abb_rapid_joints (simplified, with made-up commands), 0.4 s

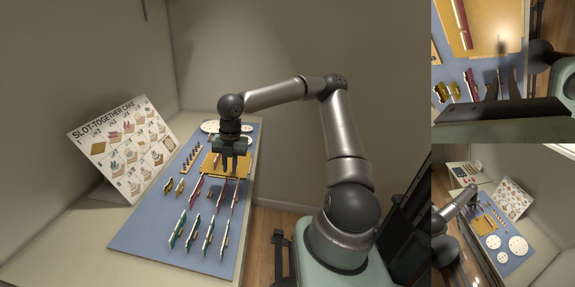R joints 92 59 108 126 -54 85 -52, 369 -126 95, 0 0 -100, -100 2 0, 20. Torso joints 420. Base. Camera 275 419 518, 22 -84 -50, -97 -23 -3
MoveAbsJ [92.3,58.6,108.4,126.0,-54.5,84.8,-51.5], v10, fine, tool0;
g_MoveTo 19.8;
Set_torso [419.8];
Set_base [0.0,0.0,0.0];

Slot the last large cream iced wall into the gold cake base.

MoveAbsJ [90.5,56.6,110.9,134.3,-52.0,79.8,-42.1], v200, fine, tool0;
Set_torso [421.3];
